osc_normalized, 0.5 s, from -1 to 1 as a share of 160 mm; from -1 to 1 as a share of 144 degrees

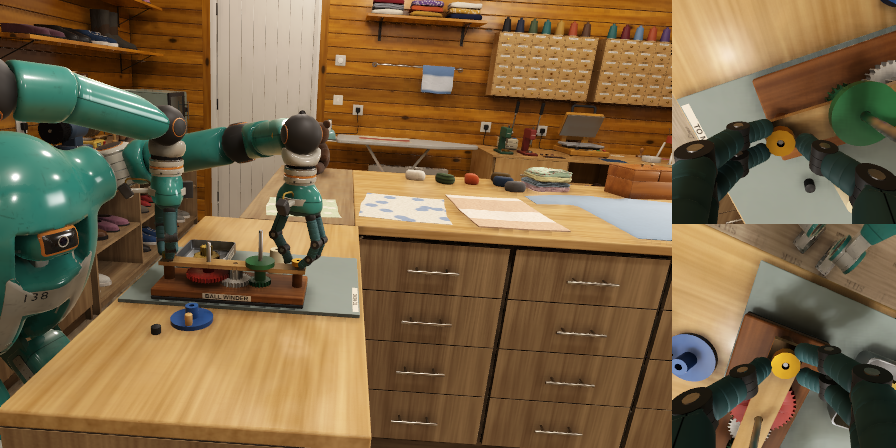R 399 44 969, 0 0 -100, -71 71 0, 19, tips 0 -19 146, 12 17 147, -12 18 146. L 630 130 969, 0 0 -100, -100 1 0, 19, tips 0 19 145, 12 -17 147, -12 -19 147. Base. Camera 998 -664 1298, -33 90 -28, 93 36 6

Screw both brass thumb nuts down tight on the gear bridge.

[-0.001, 0.013, 0.002, 0.002, 0.001, 0.430, 0.52, 0.000, -0.025, 0.001, 0.000, 0.026, -0.004, 0.000, 0.023, 0.000, 0.007, -0.008, 0.000, 0.000, -0.001, 0.429, 0.52, 0.000, 0.022, 0.004, 0.000, -0.028, 0.000, 0.000, -0.025, 0.003, 0.000, 0.000, 0.000]
